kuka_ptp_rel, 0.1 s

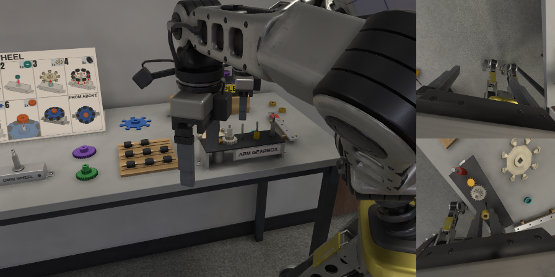R joints -34 136 41 124 -59 68 -137, 350 -200 144, 0 1 -100, 23 -97 -1, 16. L joints -11 129 37 119 133 -88 46, 316 251 256, 0 0 -100, 0 -100 0, 110. Torso joints 369. Base. Camera 153 705 542, 28 -84 -46, -95 -32 0

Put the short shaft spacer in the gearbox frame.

R: PTP_REL {A1 -0.55, A2 -0.04, A3 -0.52, A4 0.49, A5 -0.89, A6 -0.89, A7 0.39}
R: GRIP(0.5)
